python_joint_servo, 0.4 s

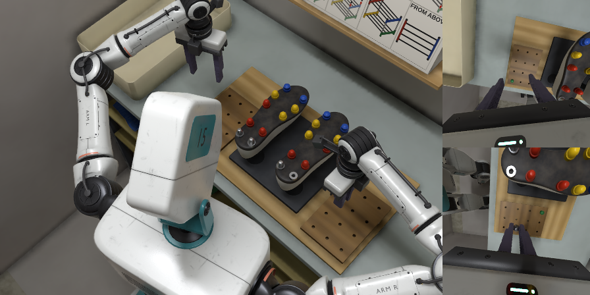R joints 116 53 -98 118 109 -94 -12, 380 -217 171, 0 0 -100, 97 -24 0, 16. L joints 108 40 -89 76 100 -106 -137, 528 268 221, 0 0 -100, 10 -99 0, 70. Torso joints 293. Base. Camera -190 -328 1344, 40 33 -85, 52 -85 -8
right.servo_j([2.021, 0.933, -1.714, 2.059, 1.909, -1.638, -0.206])
right.gripper.move(0.016)
left.servo_j([1.885, 0.699, -1.549, 1.319, 1.751, -1.851, -2.393])
left.gripper.move(0.070)
torso.move(0.293)
base.move(0.000, 0.000, 0.000)

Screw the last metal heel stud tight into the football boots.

right.servo_j([2.087, 0.680, -1.644, 1.928, 2.036, -1.666, -0.070])
right.gripper.move(0.000)
left.servo_j([1.885, 0.700, -1.549, 1.320, 1.751, -1.850, -2.392])
